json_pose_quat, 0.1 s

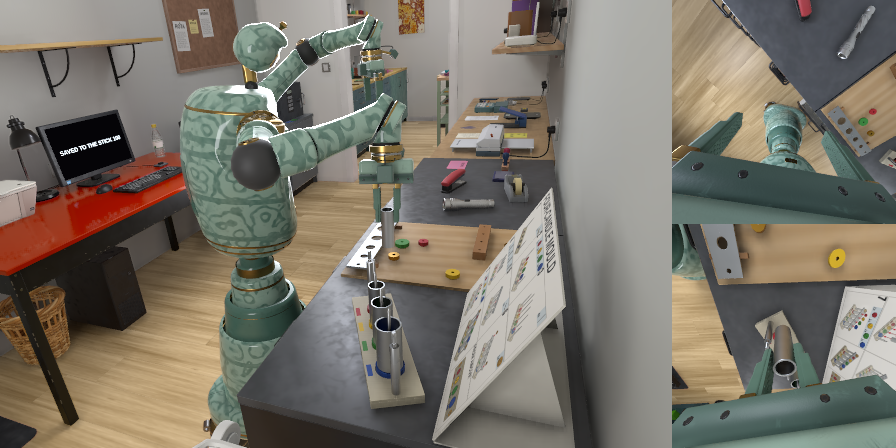R 291 -508 204, -8 -16 -98, 91 -41 -1, 27. L 474 111 368, 0 0 -100, 0 -100 0, 110. Base. Camera -3 -1360 569, 19 90 -38, 97 -24 -8
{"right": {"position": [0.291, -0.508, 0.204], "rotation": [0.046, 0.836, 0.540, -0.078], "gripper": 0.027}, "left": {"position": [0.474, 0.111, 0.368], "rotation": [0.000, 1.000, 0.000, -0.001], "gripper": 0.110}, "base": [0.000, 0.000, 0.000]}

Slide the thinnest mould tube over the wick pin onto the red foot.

{"right": {"position": [0.259, -0.543, 0.223], "rotation": [0.047, 0.837, 0.540, -0.081], "gripper": 0.000}, "left": {"rotation": [0.000, 1.000, 0.000, 0.000]}}
